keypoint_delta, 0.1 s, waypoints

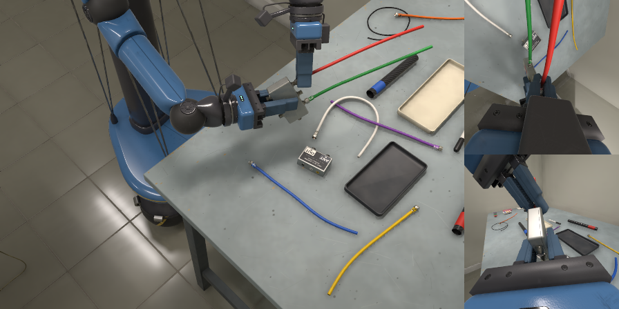R 115 758 659, 97 5 25, 26 -11 -96, 24. L 141 711 669, 2 86 -51, 2 -51 -86, 10. Base. Camera 932, -1 83 56, 100 1 0

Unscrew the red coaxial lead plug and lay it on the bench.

R502499501504501480493506524 L501490479499530549495512534 B500500500
